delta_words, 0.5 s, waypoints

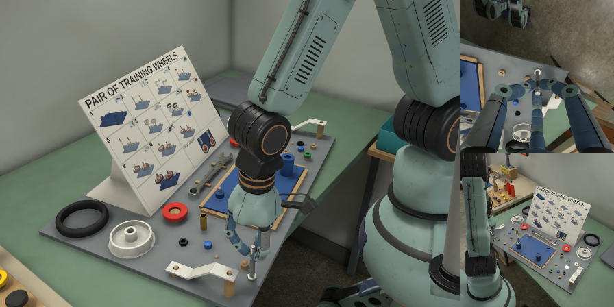R 44 555 553, 0 100 0, -64 0 -77, 8, tips 0 -11 147, 11 6 147, -12 6 146. Base. Camera 644, 0 53 85, 100 0 0

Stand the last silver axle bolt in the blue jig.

R close 8t500513494i483491490m515492491 B500500500
